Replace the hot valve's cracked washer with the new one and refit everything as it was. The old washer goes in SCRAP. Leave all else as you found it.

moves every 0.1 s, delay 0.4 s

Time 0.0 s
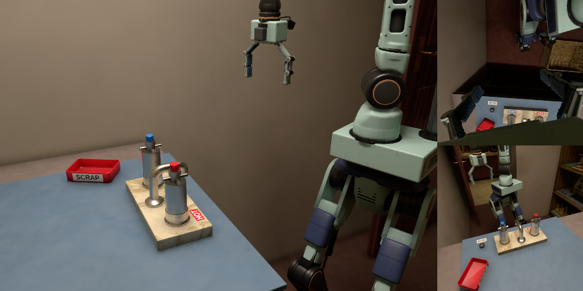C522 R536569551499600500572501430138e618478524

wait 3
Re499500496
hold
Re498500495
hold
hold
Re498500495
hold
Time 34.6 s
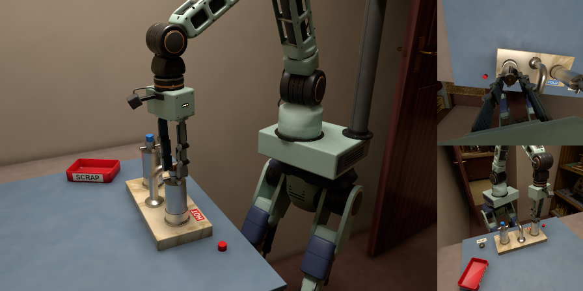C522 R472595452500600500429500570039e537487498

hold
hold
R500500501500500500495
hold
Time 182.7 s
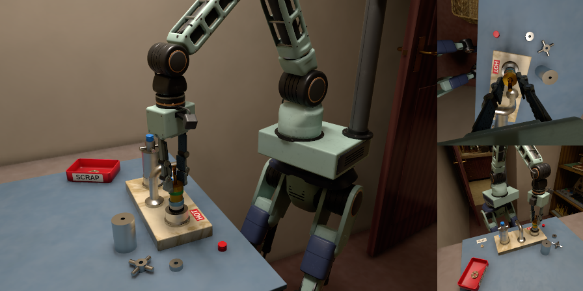C522 R472605452499600499432499427033e528488502

R501501500501523499500
R500501500501539499500
R500501500501530499500
hold
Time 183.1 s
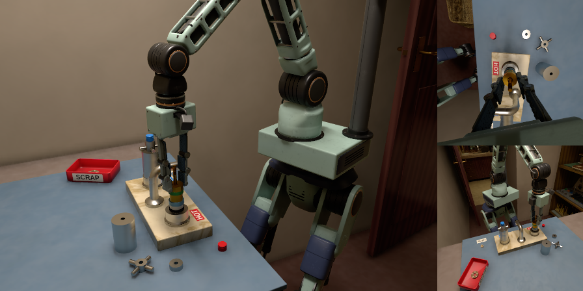C522 R472605452499600499429499430033e528488502

hold
hold
R500501500501523499500
R500501500501542499500
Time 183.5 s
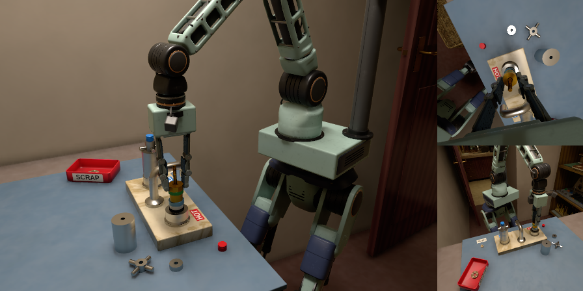C522 R472605452499600499407499464033e530488500

R500501500501531499500
R500501500501512499500
hold
hold
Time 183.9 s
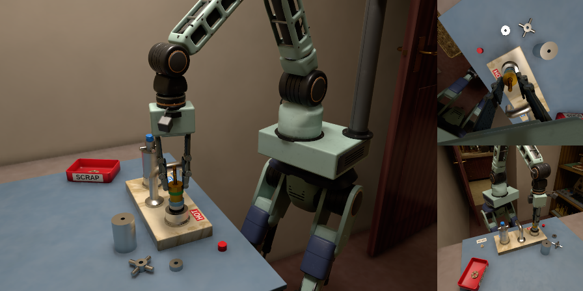C522 R472605452499600499401499487033e530488500

R500501500500502499513
hold
hold
hold
R500497500500500500500
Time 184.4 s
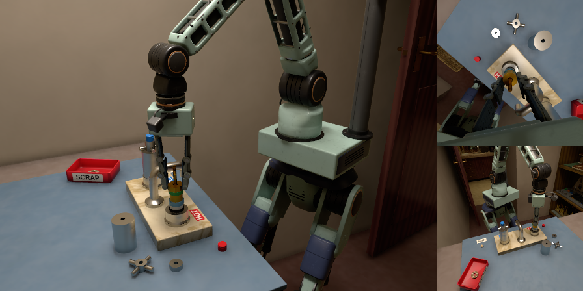C522 R472605452499600500400499504033e531488498

R500485500
R499471499
R497463498500498500500
R492465496500496500519
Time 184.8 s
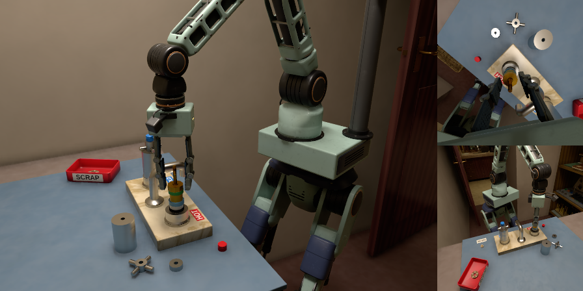C522 R473605452500600500400500505046e531488498

R478479489500494500500
R464496481501492500500
R456512476501491499500
R456522477500490500500
